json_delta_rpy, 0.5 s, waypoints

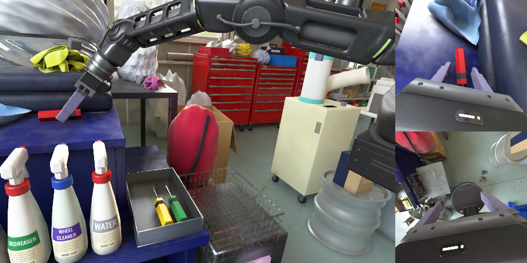R 390 37 1113, 0 0 -100, 0 -100 0, 110. L 532 827 923, 18 60 -78, 98 -15 11, 60. Camera -183 746 1120, 86 -38 -34, -38 -92 7

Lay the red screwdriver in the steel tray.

{"right": {"position": {"x": -0.7, "y": -0.2, "z": -0.1}, "rotation": {"roll": 0.0, "pitch": -0.1, "yaw": 0.0}}, "left": {"position": {"x": -0.3, "y": 0.3, "z": 0.1}, "rotation": {"roll": -0.1, "pitch": 0.4, "yaw": 0.0}, "grip": 0.00}}
